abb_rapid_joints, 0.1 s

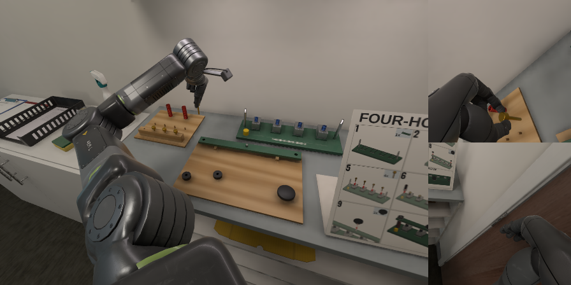R joints 119 82 -64 120 -85 102 -142, 347 -362 312, 0 0 -100, 100 0 0, 96, tips 15 -12 123, 21 106 124, 4 106 125, -13 107 122, -28 104 102. L joints 125 108 -100 107 51 -93 36, 287 668 147, -20 17 -97, -65 -76 0, 4, tips 15 -33 124, 16 -59 125, 7 -45 63, -10 -43 56, -22 -42 51. Torso joints 247. Base. Head 62 39. Camera 70 77 493, 31 69 -66, 88 -47 -7
T_ROB_R: MoveAbsJ [118.7,82.0,-64.0,120.1,-84.9,102.2,-141.8], vmax, fine, tool0;
T_ROB_R: g_MoveTo 96.0;
T_ROB_R: Set_thumb [15.0,-12.0,123.1];
T_ROB_R: Set_index [21.1,105.6,124.2];
T_ROB_R: Set_middle [3.9,106.2,125.3];
T_ROB_R: Set_ring [-12.5,106.7,121.6];
T_ROB_R: Set_little [-28.2,104.4,102.2];
T_ROB_L: MoveAbsJ [125.2,107.6,-99.6,106.9,50.5,-93.3,35.9], vmax, fine, tool0;
T_ROB_L: g_MoveTo 4.1;
T_ROB_L: Set_thumb [15.5,-33.0,124.0];
T_ROB_L: Set_index [15.7,-59.1,125.4];
T_ROB_L: Set_middle [6.6,-45.1,62.7];
T_ROB_L: Set_ring [-9.7,-42.8,55.8];
T_ROB_L: Set_little [-21.7,-41.6,51.3];
Set_torso [246.6];
Set_base [0.0,0.0,0.0];
Set_head [62.2,39.2];

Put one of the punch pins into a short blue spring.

T_ROB_L: MoveAbsJ [123.7,101.0,-100.6,105.6,53.4,-91.0,37.1], vmax, fine, tool0;
T_ROB_L: g_MoveTo 0.0;
T_ROB_L: Set_thumb [16.4,-42.3,120.9];
T_ROB_L: Set_index [17.0,-49.9,122.1];
T_ROB_L: Set_middle [6.6,-45.1,62.6];
T_ROB_L: Set_ring [-9.9,-42.3,55.9];
T_ROB_L: Set_little [-21.3,-41.6,51.2];
Set_base [-0.1,0.1,0.0];
Set_head [62.0,39.1];
